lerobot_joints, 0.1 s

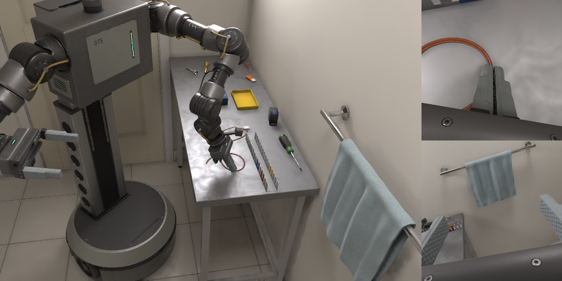R joints -1 56 50 124 -63 14 -97, 464 -443 1192, 81 58 -7, 58 -81 -1, 110. L joints 91 2 -126 93 -66 -28 25, 574 113 815, 46 18 -87, 37 -93 0, 1. Torso joints 733. Camera 1087 -760 1742, -45 64 -62, 80 60 3
{"right_j1.pos": -1.3, "right_j2.pos": 55.9, "right_j3.pos": 50.4, "right_j4.pos": 123.8, "right_j5.pos": -62.5, "right_j6.pos": 14.2, "right_j7.pos": -97.3, "right_grip.pos": 100, "left_j1.pos": 91.2, "left_j2.pos": 2.0, "left_j3.pos": -125.9, "left_j4.pos": 92.8, "left_j5.pos": -66.1, "left_j6.pos": -27.9, "left_j7.pos": 24.9, "left_grip.pos": 1, "t1.pos": 733.3}

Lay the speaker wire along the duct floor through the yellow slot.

{"right_j1.pos": -1.4, "right_j2.pos": 55.9, "right_j3.pos": 50.5, "right_j4.pos": 123.9, "right_j5.pos": -62.6, "right_j6.pos": 14.3, "right_j7.pos": -97.2, "right_grip.pos": 100, "left_j1.pos": 92.7, "left_j2.pos": 2.6, "left_j3.pos": -125.4, "left_j4.pos": 95.3, "left_j5.pos": -67.4, "left_j6.pos": -28.0, "left_j7.pos": 25.9, "left_grip.pos": 2, "t1.pos": 733.3}
